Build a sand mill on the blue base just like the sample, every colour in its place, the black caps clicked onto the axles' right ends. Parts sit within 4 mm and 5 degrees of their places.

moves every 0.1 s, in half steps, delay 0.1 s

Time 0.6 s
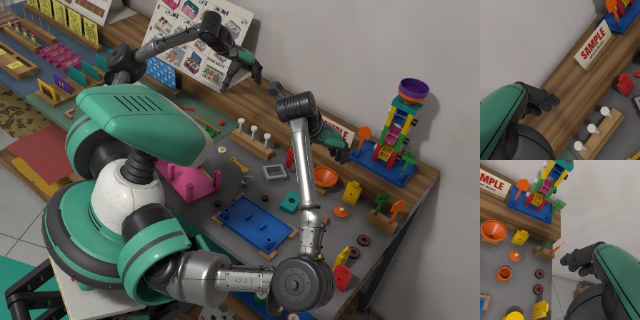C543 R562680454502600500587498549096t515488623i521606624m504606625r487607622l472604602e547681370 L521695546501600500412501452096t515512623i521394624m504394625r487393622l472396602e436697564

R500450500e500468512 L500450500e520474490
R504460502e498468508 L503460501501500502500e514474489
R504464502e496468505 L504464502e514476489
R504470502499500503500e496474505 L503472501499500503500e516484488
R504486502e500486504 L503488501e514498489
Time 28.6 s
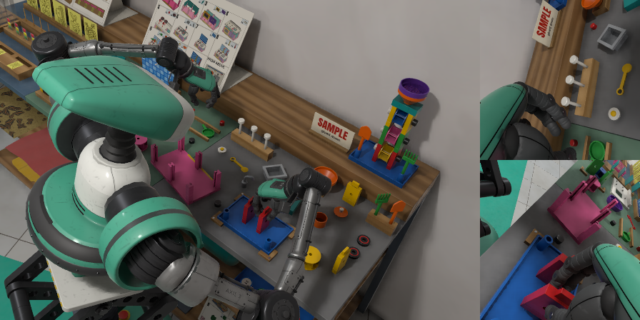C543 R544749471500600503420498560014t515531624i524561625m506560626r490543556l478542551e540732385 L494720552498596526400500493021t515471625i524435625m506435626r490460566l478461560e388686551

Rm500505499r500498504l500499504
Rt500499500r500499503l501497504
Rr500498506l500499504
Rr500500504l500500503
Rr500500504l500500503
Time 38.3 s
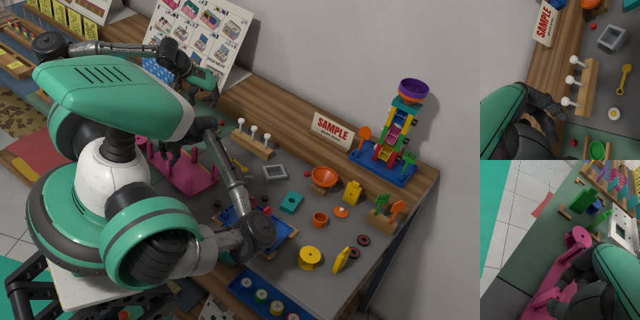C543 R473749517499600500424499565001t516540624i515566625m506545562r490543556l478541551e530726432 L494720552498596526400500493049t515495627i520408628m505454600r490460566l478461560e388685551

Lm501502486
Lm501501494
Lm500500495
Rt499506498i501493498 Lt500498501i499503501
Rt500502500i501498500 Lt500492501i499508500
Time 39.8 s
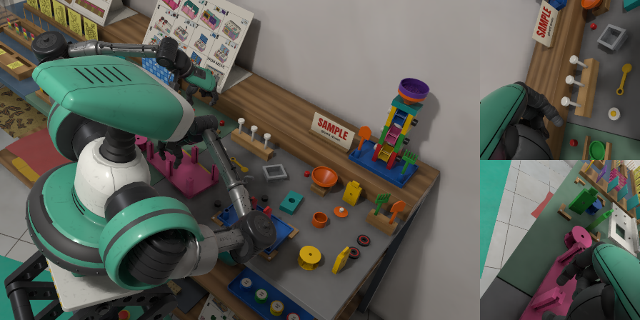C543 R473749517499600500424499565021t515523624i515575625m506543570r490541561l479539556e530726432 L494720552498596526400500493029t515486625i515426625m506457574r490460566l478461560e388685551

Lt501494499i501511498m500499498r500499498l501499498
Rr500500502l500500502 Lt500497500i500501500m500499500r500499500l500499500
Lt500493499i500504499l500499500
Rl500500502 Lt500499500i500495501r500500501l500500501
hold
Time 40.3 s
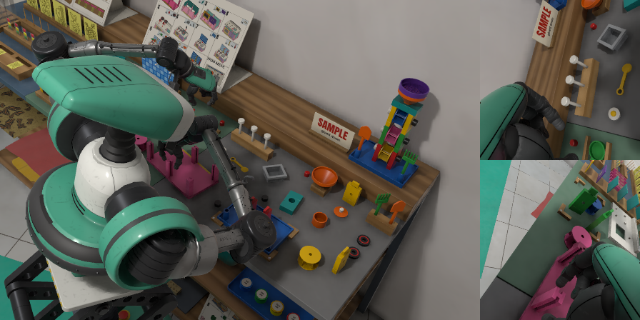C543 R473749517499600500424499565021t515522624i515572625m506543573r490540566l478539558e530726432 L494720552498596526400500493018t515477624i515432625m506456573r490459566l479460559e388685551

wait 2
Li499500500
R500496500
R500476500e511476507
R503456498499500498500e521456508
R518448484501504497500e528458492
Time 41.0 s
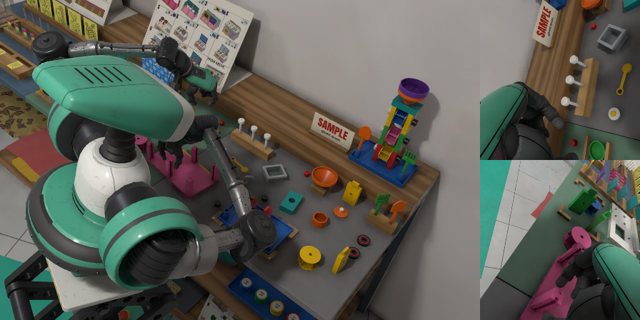C543 R473746517499600500424499565021t515522624i515572625m506543573r490540566l478539560e532721433 L494720552498596526400500493020t515477624i515429625m506456574r490459566l479461560e388686551

R539448467501510497500
R560450448501516497500
R575454434500520496500 L505500497501498502500
R583456429500524496500 L528496497508498502500
R585460428500526496500e536498420 L558494495515500502500
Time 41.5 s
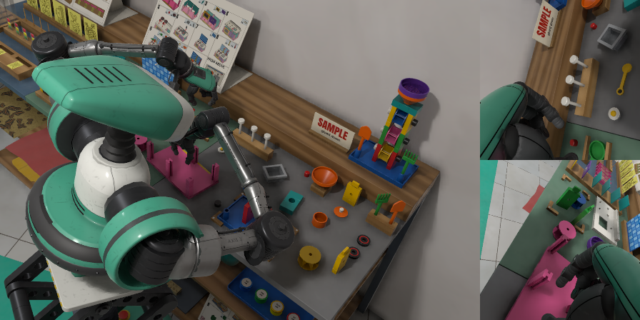C543 R487733506503600501432501574021t515522624i515572625m506543573r490540566l478539560e542716419 L495720552498596527400500493020t515477624i515429625m506456574r490459566l479461560e391687553

R587466427499528494500 L587498494523500503500
R588470426499528494500 L606502494530498503500
R588472426499528494500 L614504492534498503500
R588474426499530494500 L615510489537498503500e648544502
R587476424499530494500 L612520488537498503500
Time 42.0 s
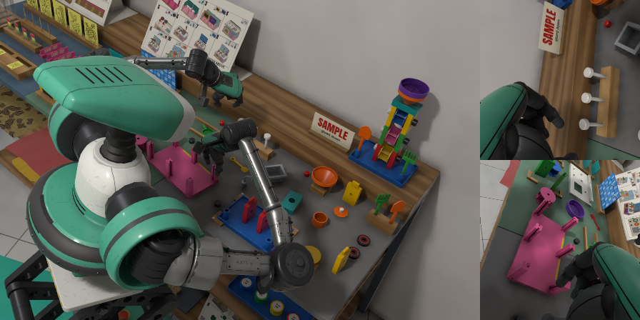C543 R507725489507600501450503587021t515522624i515572625m506543573r490540566l478539560e548715401 L516719552496589545400499492020t515477624i515429625m506456574r490459566l479461560e421702561

R587480424499530494500 L609528490539500502500
R587484424499532494500 L601546493539500502500
R590484425499532494500 L592554494536500502500
R589486423499534494500 L567558495529500501500
R587488424499534494500 L542550496520500502500
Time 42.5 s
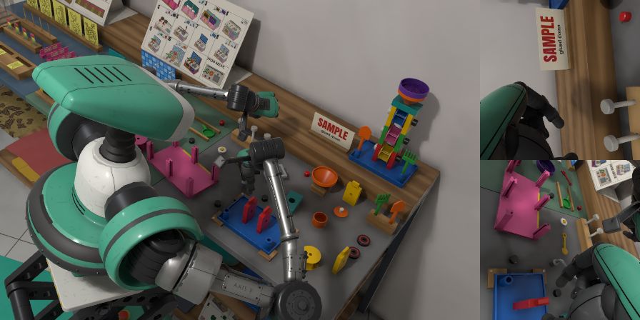C543 R530720469512599499477504597021t515522624i515572625m506543573r490540566l478539560e547712375 L543728551492571570401499490020t515477624i515429625m506456574r490459566l479461560e450710555

R586488425500534493500 L519532500512502500500
R586490425499534491500
R587494424499536491500
R587496424499538491500
R589496423499540491500
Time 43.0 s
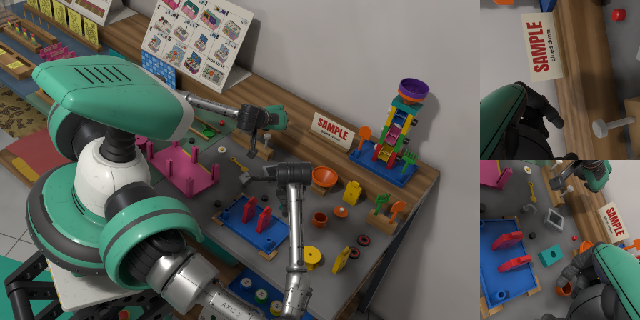C543 R555718448517598494511504599021t515522624i515572625m506543573r490540566l478539560e537705349 L548734551492564576400500490020t515477624i515429625m506456574r490459566l479461560e455712552

R589498423499542491500
R587502424499544491500
R583504429499544491500
R567506441499542491500
R549506457501536490500
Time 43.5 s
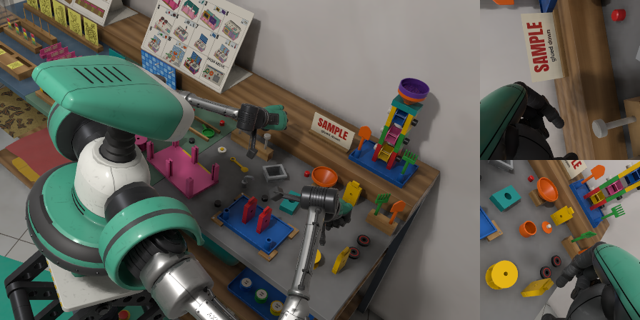C543 R576718430520597488544502590021t515522624i515572625m506543573r490540566l478539560e530699339 L548734551493564576400500490020t515477624i515429625m506456574r490459566l479461560e454712552

R526506477501520495500
hold
hold
R498500501499500498500
hold
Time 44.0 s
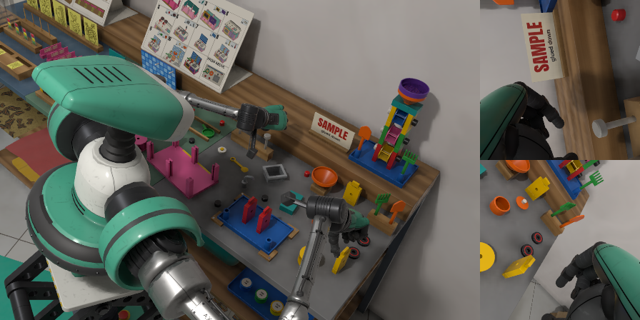C543 R583719424521597486558499581021t515522624i515572625m506543573r490540566l478539560e527697337 L548734551493564576400500490020t515477624i515429625m506456574r490459566l479461560e454712552

hold
L500516493
L499534487
L497546488
L499544494e497512499
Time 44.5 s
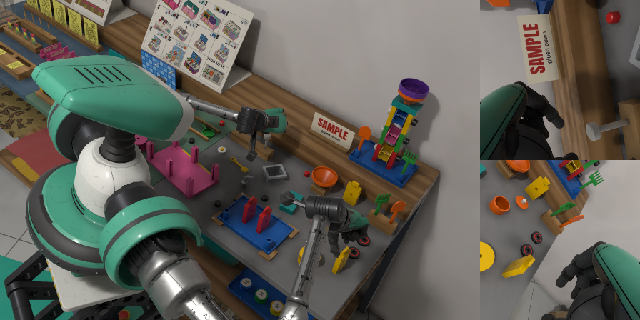C543 R582719424522596485558499581021t515522624i515572625m506543573r490540566l478539560e527697337 L548738549492564576400500490020t515477624i515429625m506456574r490459566l479461560e455714552

L499534498e497506499
L500524500
L500512500
hold
hold
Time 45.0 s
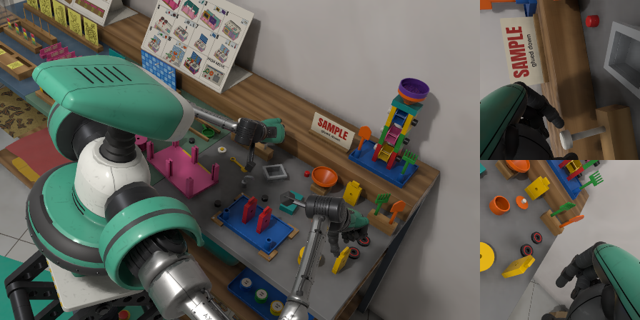C543 R582719424522596485558499581021t515522624i515572625m506543573r490540566l478539560e527697337 L548746549492564576400500490020t515477624i515429625m506456574r490459566l479461560e454716551

hold
Lt500496500i500505500
hold
Lt500496500i500506500
Lt499497500i500506500
Lt499497500i500506500
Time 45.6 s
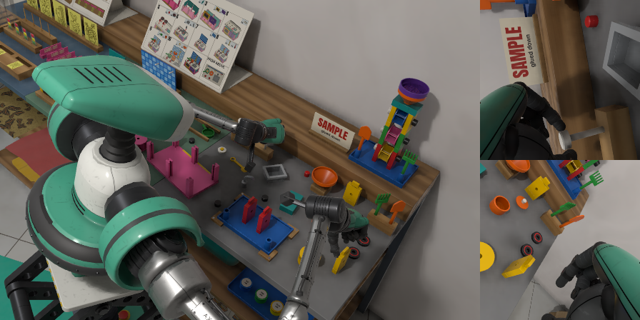C543 R582719424522596485558499581021t515522624i515572625m506543573r490540566l478539560e527697337 L548746549492564576400500490013t515473624i515434626m506456574r490459566l479461560e454716551

Lt500497500i501506500
Lt501500500i500502499
Lt501496499i501506498r500500499l500500499
Lt501491498i501509497m500500497r500500497l500500497
Lt501488497i502510497l501500497
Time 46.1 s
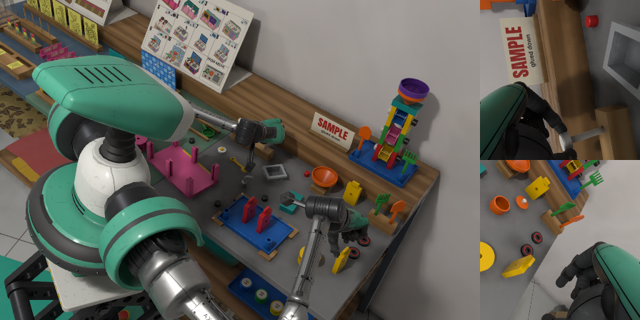C543 R583719424522596485558499581021t515522624i515572625m506543573r490540566l478539560e527697337 L548746549492564576400500490010t515472624i516439625m506456574r490459565l478461559e454716551

Lm500500497r500500497
Lt500488497i501511497m500500497r500500497l501499498
Li501511497m500500497l501500498
Lm500500497r500500497l500500498
hold
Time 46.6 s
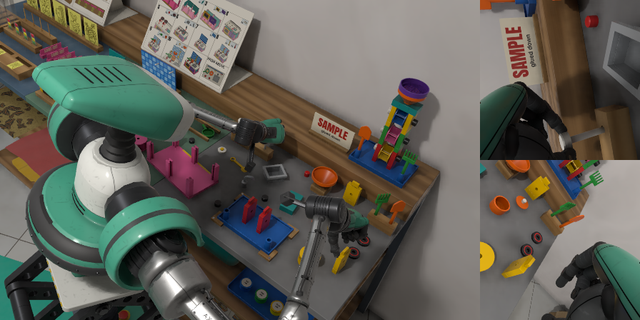C543 R583719424522596485558499581021t515522624i515572625m506543573r490540566l478539560e527697337 L548746549492564576400500490009t515471624i515439626m506456569r490460561l479460555e454716551

R495510510497502499500t500494500i500506500 L498492501t501488497m500500497r500499497l500500498
R486528532494504494500t500488500i500511500 L498476501
R479550557488504488500t500485500i500515500e538540543 L500462500m500500497r500499498l500499498
R471564576485506483500m500500501 L500456500
R468572582483506480500 L500458500m500499498r500499499
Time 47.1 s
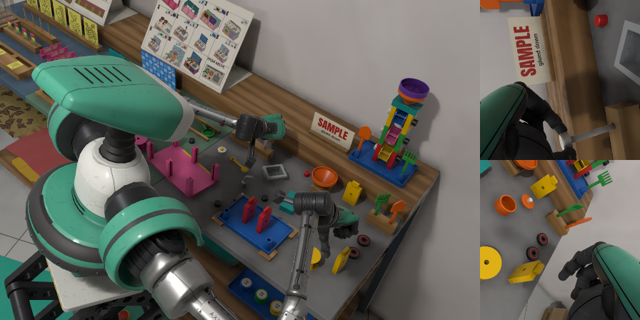C543 R580726432527594479560501580041t515509624i515586626m506543574r490540566l478539560e531702341 L548741549493564576400500490009t515471624i515439626m506456565r490459557l478459552e454715552

R469582577486506480500 L500462500
R475582559488504484500 L500472500r499499499l500499499
R482572536491502489500
R491548517493502492500 L499496498
R496522505
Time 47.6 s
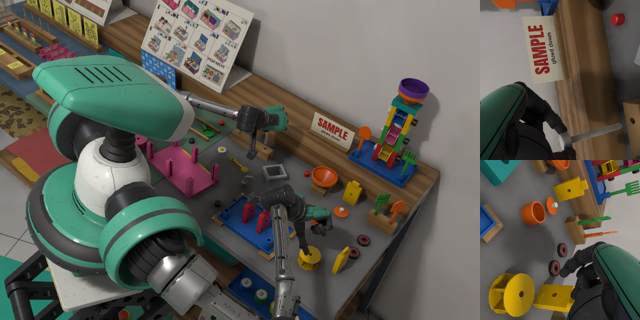C543 R574745447537587468564501577046t515505624i515589625m506543574r490540566l478539560e539717359 L548734549493564576400500491009t515471624i515439626m506455563r490458556l478458551e455712552

R498506501
hold
hold
R500516500503498501500
R500534500
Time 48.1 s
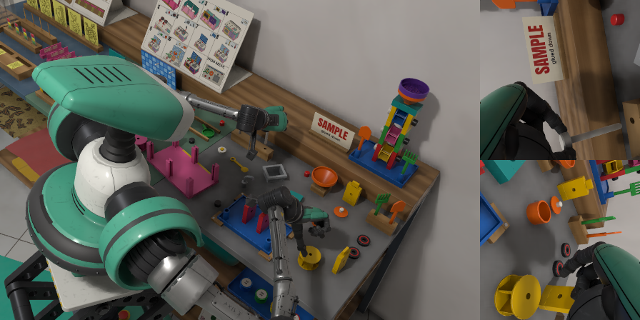C543 R574747447538586467564501577046t515505624i515589625m506543574r490540566l478539560e539718360 L548734549493564576400500490009t515471624i515439626m506455563r489458556l478458551e455712552

R500546500
R500544500
R500534500
R500524500502500499500
R500512500
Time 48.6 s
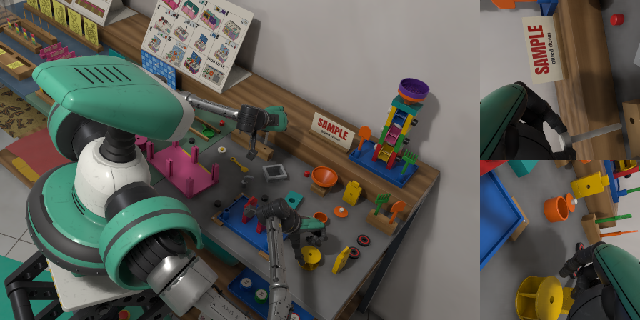C543 R574757447538587468563500577046t515505624i515589625m506543574r490540566l478539560e537721358 L548734549493564576400500490009t515471624i515439626m506455563r489458556l478458551e455712552

hold
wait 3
Rt500506500i500495500
R499498498
Rt500505500i500495500
Rt500504500i500495500
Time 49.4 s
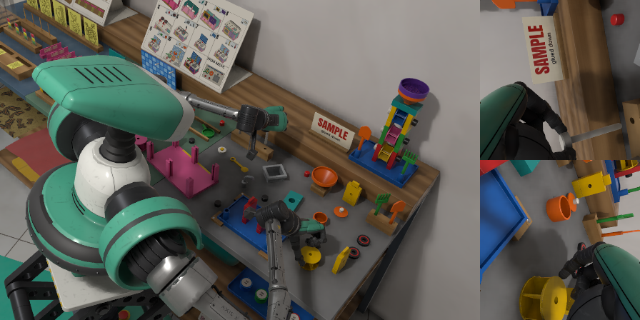C543 R574758447538587469564499577038t515510624i515584625m506543574r490540566l478539560e537722358 L548734549493564576400500490009t515471624i515439626m506455563r489458556l478458551e455712552

Rt500504500i500495500
Ri500495500
Rt500502500i500497500m500500499
Rt500504500i500496500m500500497r500500498l501500498
Rr500500497
Rt500505500i500495500m500500497r500500497l501500497
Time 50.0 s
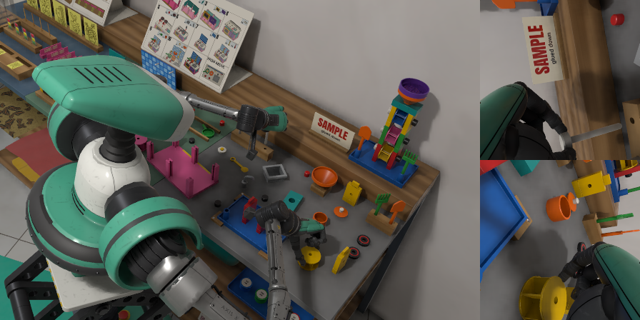C543 R574758447538587469564500577035t515512624i515580626m506543572r490540565l479539559e537722358 L548734549493564576400500490009t515471624i515439626m506455563r489458556l478458551e455712552

Rm500500497r500500497
Rt501506500i501494500m500500497l500500498
Rr500501498l500501498
R500488500 L497498495491498496500
R500468500e509486504 L493496488477496493500
R498450504506502506500t500505499m500501499e512480500 L489496481462492488500
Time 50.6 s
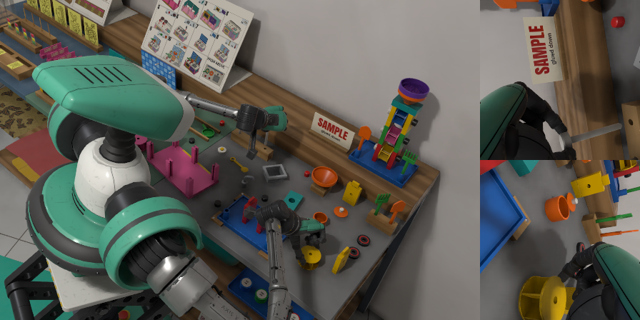C543 R574756447538587469564499577034t515513625i515580626m506543568r490541560l479540555e537721358 L548734548493568573401501490009t515471624i515439626m506455563r489458556l478458551e455712552

R496442509519504516500 L484496474450490483500
R496444516533508527500 L483496473443488483500e470508509
R495452522541512533500 L482496474440486482500e466508509
R493460527544512539500 L483496475439486481500
R493468530547512539500 L483500475439488481500
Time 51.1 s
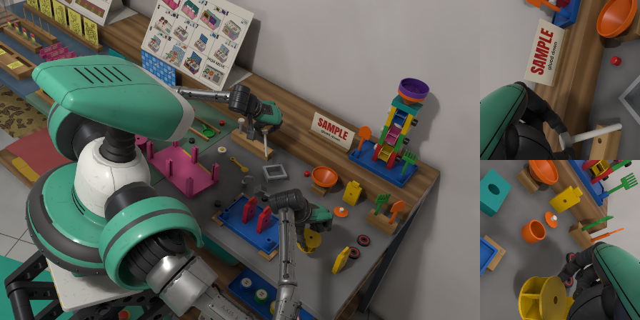C543 R572744452519598489569495572035t515512624i515580626m506544567r490541560l479540555e538717356 L544734540499594535403508478009t515471624i515439626m506455563r489458556l478458551e449715554

R493474530547512539500 L484500477440488482500
R491480531547512539500 L481500476440488482500
R491484531547512539500 L481502476440486482500
R489486532549512538500 L481504476440486482500
R489490532549512538500 L480504475442488481500
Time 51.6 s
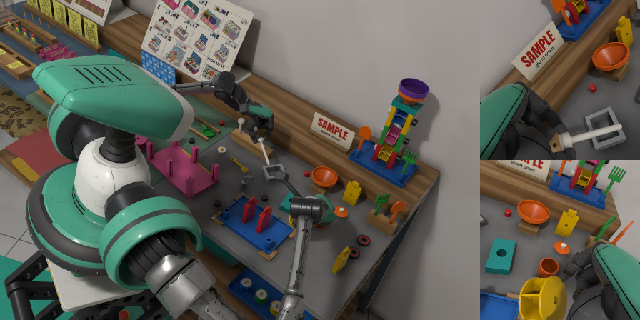C543 R569738461485594530578493562035t515512624i515580626m506544567r490541560l479540555e535718352 L540734532514598483408507462009t515471624i515439626m506455563r489458556l478458551e437720555

R488492535547512539500 L482504474442488481500e433512501
R487492536546512538500 L483504475447490483500e438508498
R487492536546512538500 L486504480457492486500
R487490533541512533500e485524498 L489502486473494490500
R490492527533510527500
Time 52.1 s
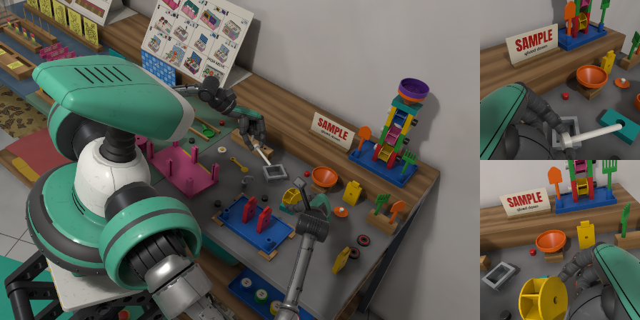C543 R565734472462564567586497552035t515512624i515580626m506544567r490541560l479540555e530724350 L536734524530578445412501452009t515471624i515439626m506455563r489458556l478458551e421724554

R493492519522506517500 L501502497497500499500
R495496508510502508500 L502500499
hold
hold
R500500500500500500500
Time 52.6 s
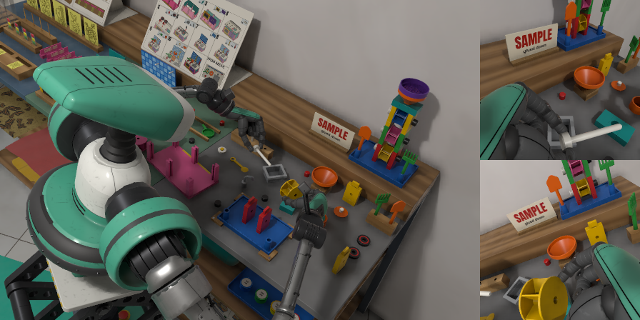C543 R563732475458550575587500548035t515512624i515580626m506544567r490541560l479540555e529727350 L536735523531576444412500452009t515471624i515439626m506455563r489458556l478458551e420724554

B499498502
B497492507
B493483516
B490474524
L499496494 B487466531
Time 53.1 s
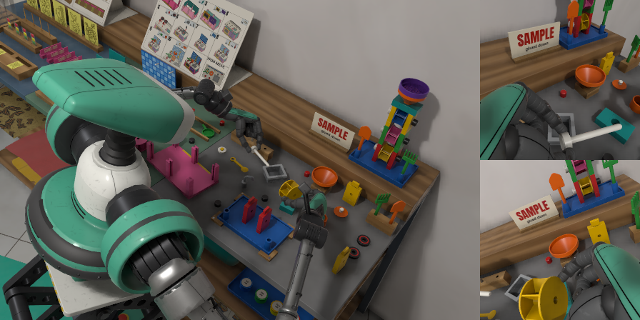C543 R562733475456551574586501551035t515512624i515580626m506544567r490541560l479540555e531727349 L534735522533576444414500449009t515471624i515439626m506455563r489458556l478458551e418724550

B485459537
B483454543
B482450547
B481448548
B481448548
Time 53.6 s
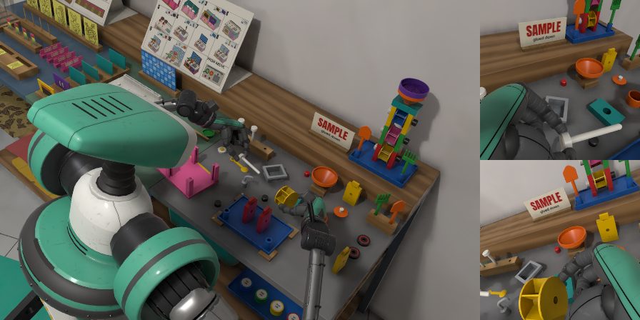C543 R559732469445551567578500563035t515512624i515580626m506544567r490541560l479540555e545727340 L524735511541576450422500437009t515471624i515439626m506455563r489458556l478458551e405724524

B482450546
B483453543
B484458539
B487465533
B490473525
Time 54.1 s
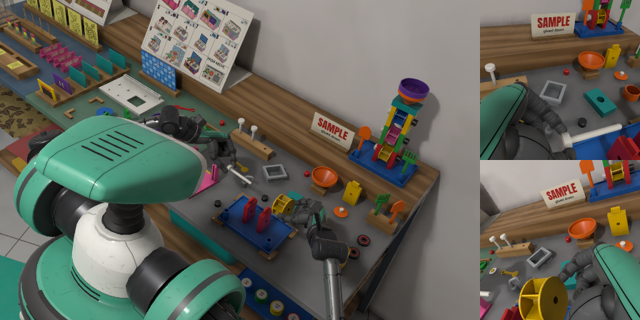C543 R557732462436550558567500574035t515512624i515580626m506544567r490541560l479540555e563727333 L516734498548577457433500426009t515471624i515439626m506455563r489458556l478458551e396724492

B493482516
B496491508
hold
hold
hold
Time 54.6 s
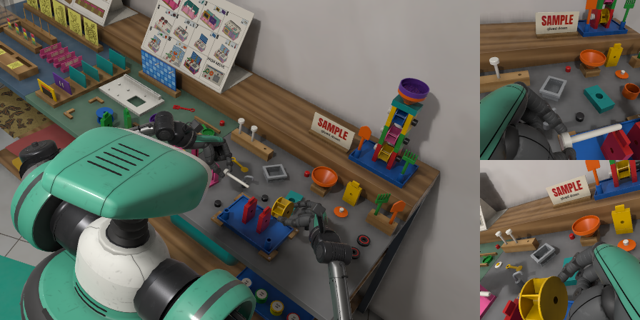C543 R557732460433550555564500577035t515512624i515580626m506544567r490541560l479540555e570727331 L514735495550577459436500423009t515471624i515439626m506455563r489458556l478458551e394724481

hold
L496522500
L493548504
L493572504
L498582501
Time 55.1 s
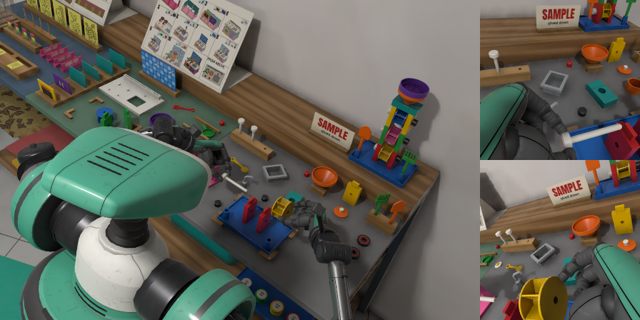C543 R557732460434550555564500577035t515512624i515580626m506544567r490541560l479540555e570727331 L513741496550576459436500423009t515471624i515439626m506455563r489458556l478458551e393725480

L502574496
L506552494
L504526495
L501510497
L500500500
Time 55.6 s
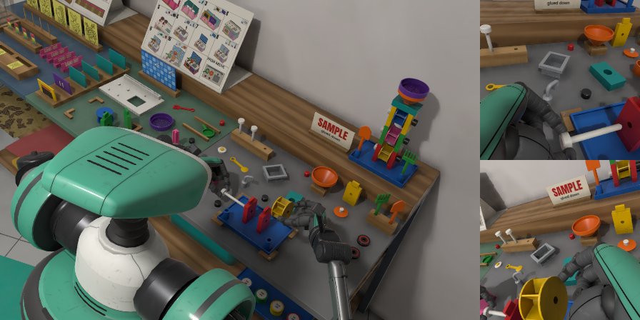C543 R557732460434550555564500577035t515512624i515580626m506544567r490541560l479540555e570727331 L514755495550576459436500423009t515471624i515439626m506455563r489458556l478458551e392730477

hold
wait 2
L504496495
L506496491500502500500
L505496492
L502498496
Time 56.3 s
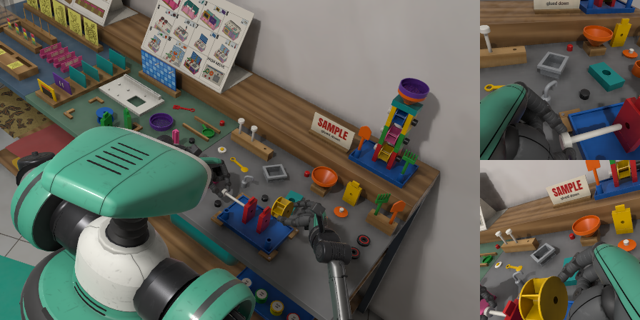C543 R557732460434550555564500577035t515512624i515580626m506544567r490541560l479540555e570727331 L515754494550576459436500423009t515471624i515439626m506455563r489458556l478458551e393730477

Lt503488497i502510497m500500499r500499500
hold
hold
L502498499
L504498495
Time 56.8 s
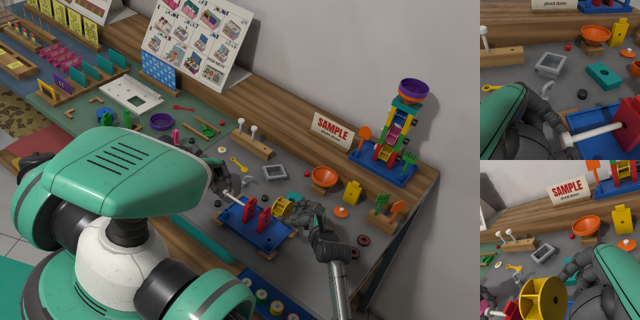C543 R557732460434550555564500577035t515512624i515580626m506544567r490541560l479540555e570727331 L515754494549576458435500424009t516471624i516439626m506455562r490457556l478458551e393730477

L506500494
L506500494
L506500494t500489497
L506498494
L506498494
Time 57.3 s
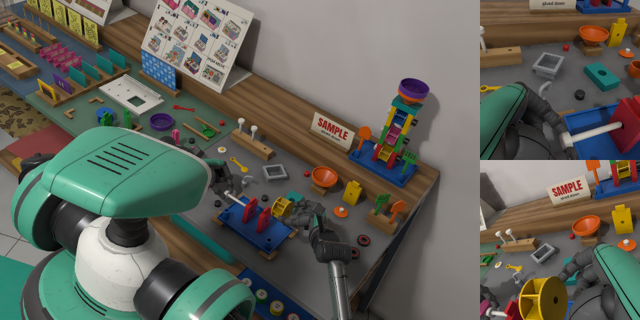C543 R557732460434550555564500577035t515512624i515580626m506544567r490541560l479540555e570727331 L516754493549576458435500424009t516471624i516439626m506455562r490457556l478458551e394731477

L500500500
hold
hold
L499500498
hold
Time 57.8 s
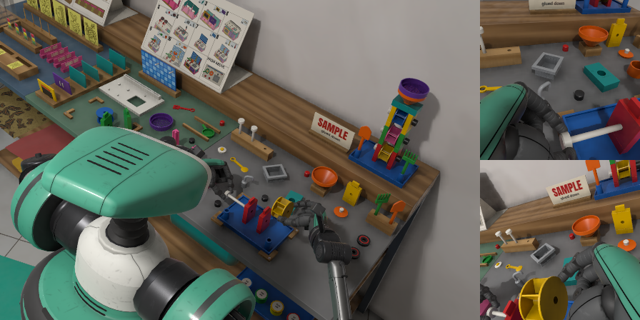C543 R557732460434550555564500577035t515512624i515580626m506544567r490541560l479540555e570727331 L517754493549576458435500424009t515471624i516439626m506455562r490457556l478458551e394731477

hold
L497498502
L494498506
L492498507
L492500507
